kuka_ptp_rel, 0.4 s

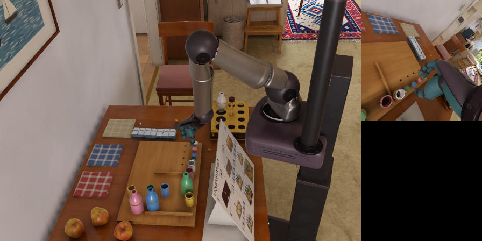R joints -38 54 -24 129 44 -22 23, 424 7 171, 0 -1 -100, 76 -65 0, 37, tips 15 20 124, 24 73 125, 6 73 125, -9 40 66, -21 39 59. Torso joints 837. Base. Camera -72 1106 1200, 34 -72 -61, -92 -38 -7

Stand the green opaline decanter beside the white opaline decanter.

PTP_REL {A1 -20.21, A2 4.66, A3 -8.30, A4 -2.96, A5 37.88, A6 10.67, A7 -20.18}
GRIP(37.5)
